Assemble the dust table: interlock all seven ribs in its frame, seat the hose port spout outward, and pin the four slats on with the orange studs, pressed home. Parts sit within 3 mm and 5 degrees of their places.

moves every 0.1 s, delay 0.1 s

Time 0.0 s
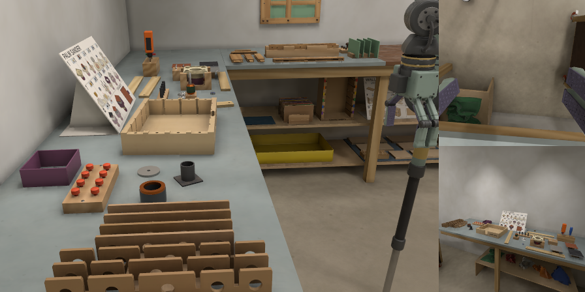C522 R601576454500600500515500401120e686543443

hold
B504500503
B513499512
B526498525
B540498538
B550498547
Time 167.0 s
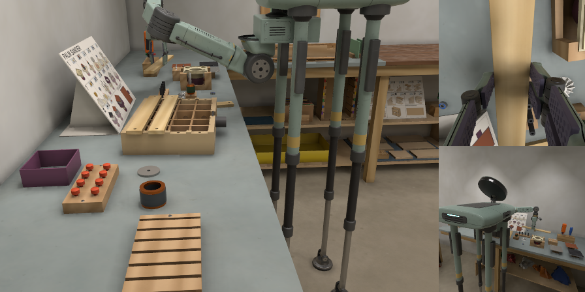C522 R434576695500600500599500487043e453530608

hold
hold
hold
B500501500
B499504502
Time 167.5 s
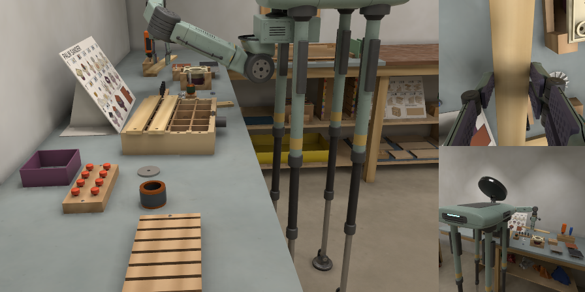C522 R437576693500600499599500486043e453530606

B499508504
R500499499 B499513505
B498518507
B497522509
B496525511
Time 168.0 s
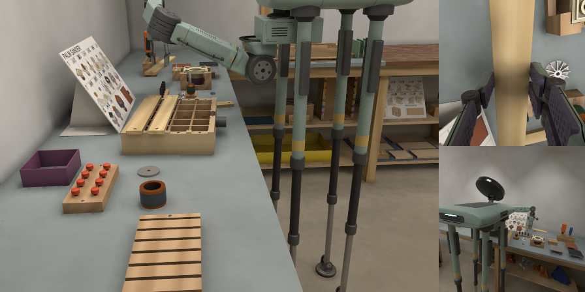C522 R436576684500600499599500488043e454530599

B496528512
B496532513
B496535514
B495538515
B495540516
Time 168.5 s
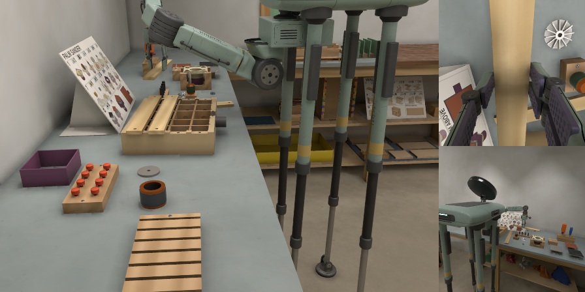C522 R437576660500600499600500493043e459530577

B494541517
B494543518
B494544519
B494545519
B494545518
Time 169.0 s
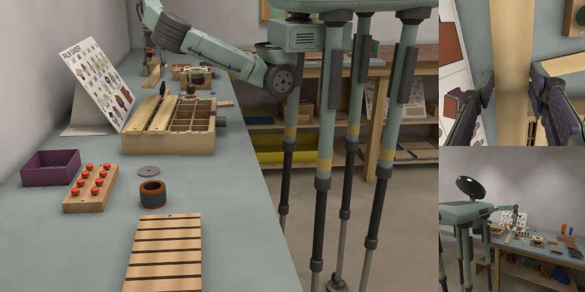C522 R439576627500600500600500499043e466530546

B494543518
B494542518
B494542518
B495541517
B495538515
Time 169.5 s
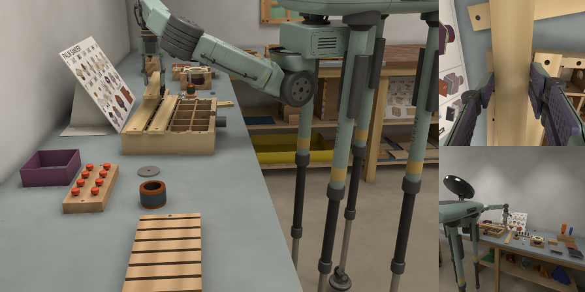C522 R444576594500600500600500506043e476530515

B495536514
B496532513
B496529513
B497526511
B497522509
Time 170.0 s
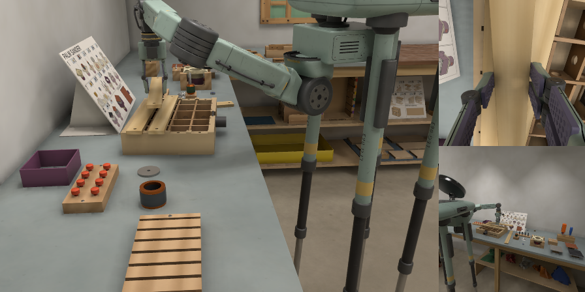C522 R449576569500600500599500511043e485530491

B498518507
B498514506
B499510504
hold
hold
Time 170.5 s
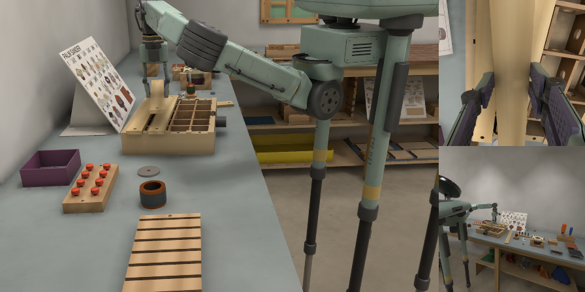C522 R451576558500600500599500513043e491530479

hold
hold
hold
hold
hold
R508501497500502500500
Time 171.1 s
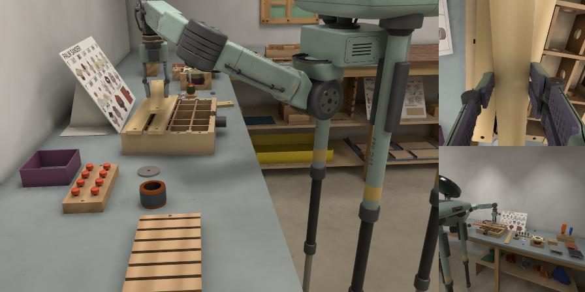C522 R451576559500600500599500513043e491530479

R518503494500504500500
R530506490500506500500e503515479
R537508487500507500500e503519476
R535509487500507499500
R528508490500506499500
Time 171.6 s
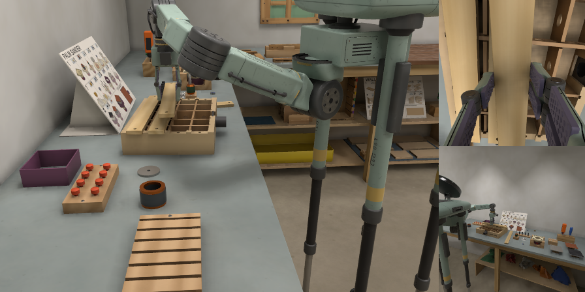C522 R463578555499600500600501505043e492534471

R519508494500504499500
R511508496
R505506498
R501504500
R500503500
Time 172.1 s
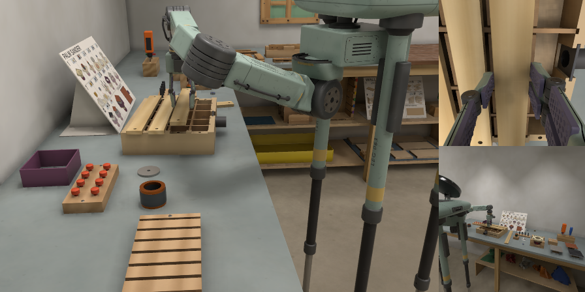C522 R472583551500600500600500499043e495537465

R500502500
hold
hold
R500498497498500500500
R499497495496500500500
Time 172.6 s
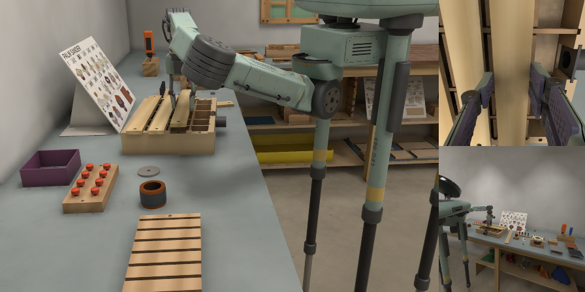C522 R472584551500600499600500499043e495537465

R499499495496500500500
R499501495497500500500
R500502496498500500500
R500503498
hold
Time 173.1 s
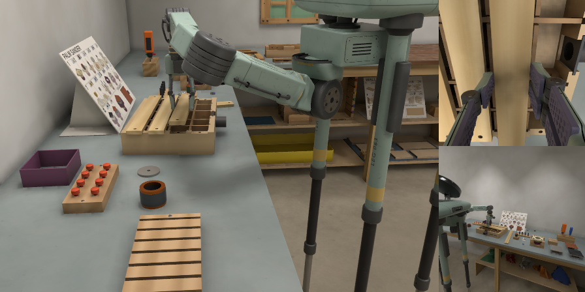C522 R471584549500600494600499499043e495535466

R500501500
hold
R500500500
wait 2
R500504500500500504500
R500508500500500507500
R501510499500500507500
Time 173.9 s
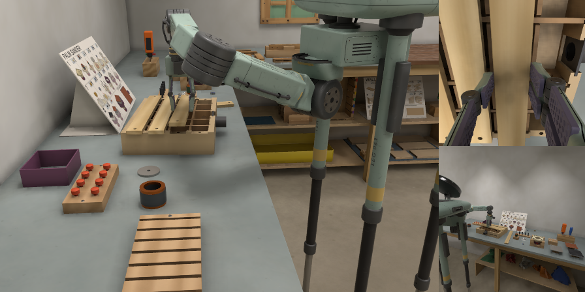C522 R471585549498600494600502499043e495536466

R501510499499500504500
R502507499498500502500
R503503500498500500500
R502503500498500497500
R500504500499500494500
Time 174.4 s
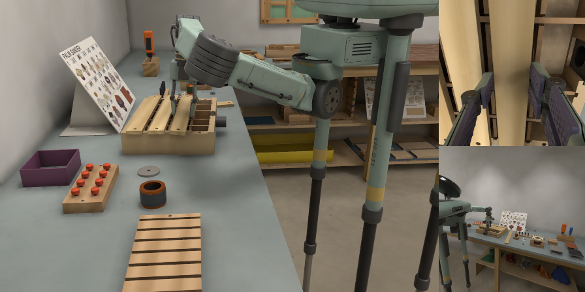C522 R472588549490599495600510499043e496536464

R499504500499500493500
R499505500499500494500
R499505500
hold
R500505500498500499500
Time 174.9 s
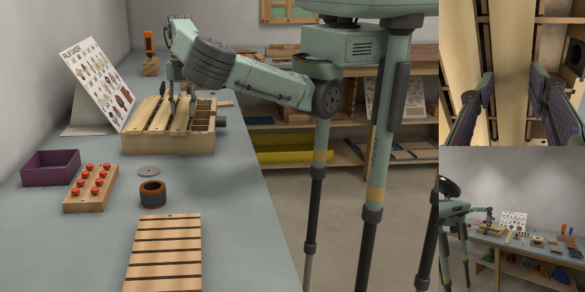C522 R471588549499600495600501499043e495538465

hold
R500504500
R500500500
R500496500
R500492500
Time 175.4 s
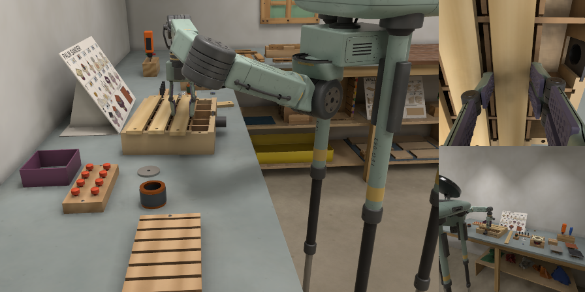C522 R471588549500600494600500499043e495537465

R500490501
R500492500
R500495500
R500497500
R500498500
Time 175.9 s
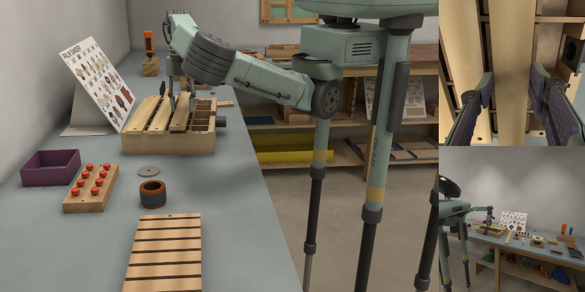C522 R471585549500600493600500499043e495535466

hold
hold
hold
R500503503500501503500
R500506505500501506500
R501508504500500507500
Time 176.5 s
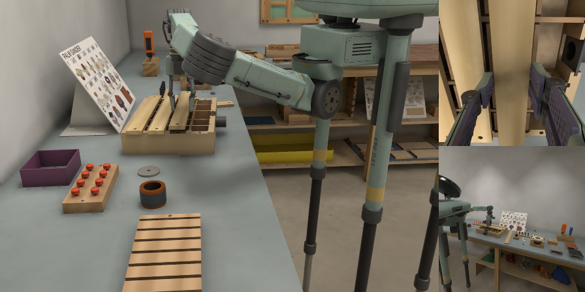C522 R471585549498600493600501498043e495535466

R501508501501500505500
R502506500
R503503500
R501501500500500497500
R500501500500500495500
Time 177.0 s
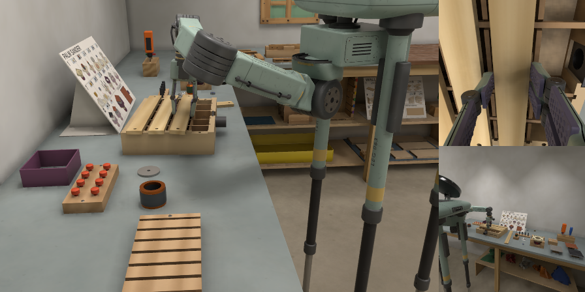C522 R472588550491599493600509498043e495535466

R499502500500500494500
R498502500500500495500
hold
hold
hold
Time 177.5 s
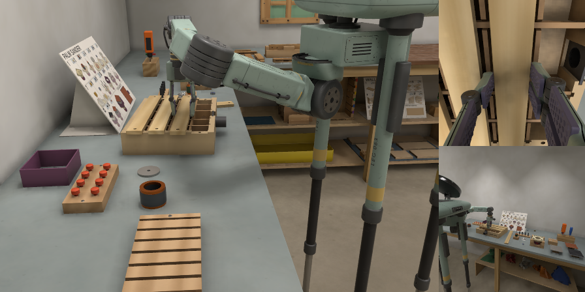C522 R472589550500600493600500498043e494537467

R499501500500500500510
R499501500500500500505
R500501500
hold
hold
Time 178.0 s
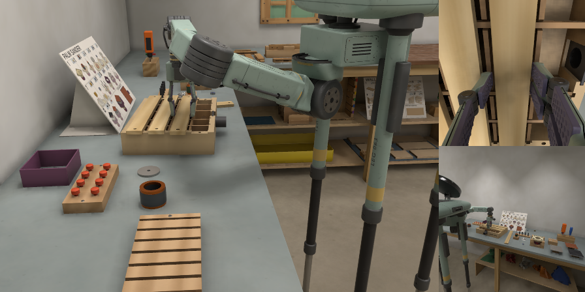C522 R471589550500600493600500498049e494537467

hold
R500489500
R500478502500501500505
R498473512500507500500
R495474523500513500500
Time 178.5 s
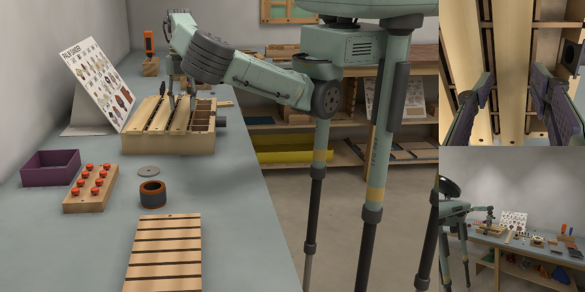C522 R471583551500600493600500496049e494535468

R493482532501516500500
R493493535501517500500
R493500536501519500500
R493503536501519500500
R493503536501519500500
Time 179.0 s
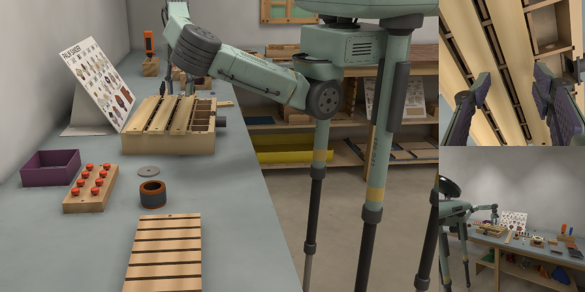C522 R468577568498600495594500466053e487534483

R493503536501519500500
R493503535501519500500
R493502536502519500500
R493502536502518500500
R493503535501519500500
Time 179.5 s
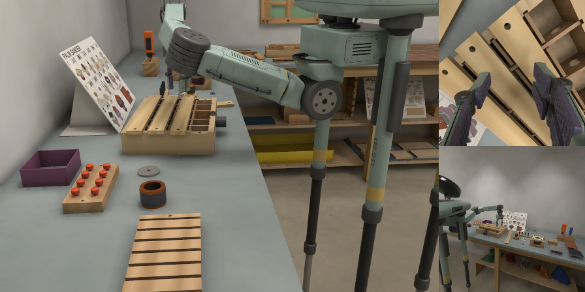C522 R464578587498600497576500435053e481537500

R493503536501519500500
R493503536501519499500
R492502535501519500500
R493503536501519500500
R493505536501518500500
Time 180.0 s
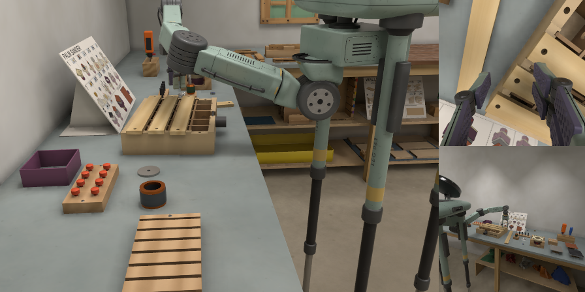C522 R460580606499600499549499413053e479540519

R493509535501518499500
R494516530501516500500
R495523524501513500500
R497524515501508500500
R498519505
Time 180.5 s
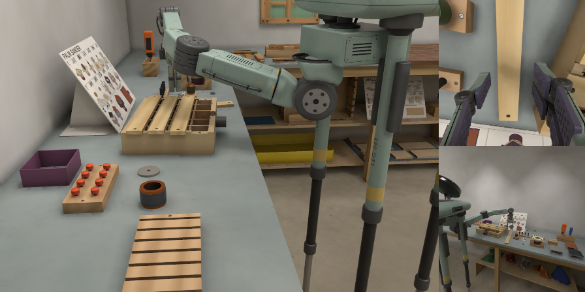C522 R457588622501600500522499403053e480545537

R500513500
R500508499
R500504500
R500502500
hold
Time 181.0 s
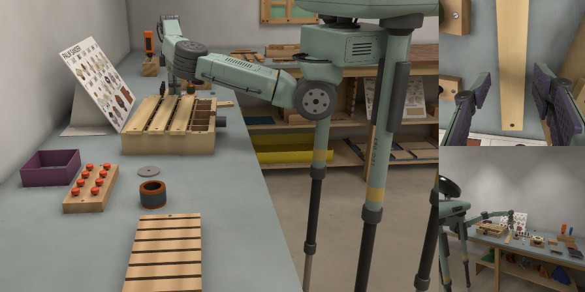C522 R457593623500600500522500402054e479549537

hold
hold
R499508500
R499517499
R499522499
R499521499
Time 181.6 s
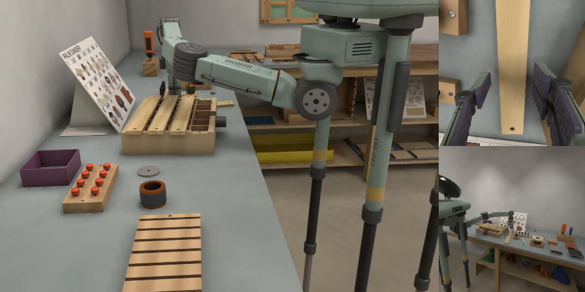C522 R457597623500600500522500402053e479551536

R499517500
R500512500
R500508500
R500504500
R500502500
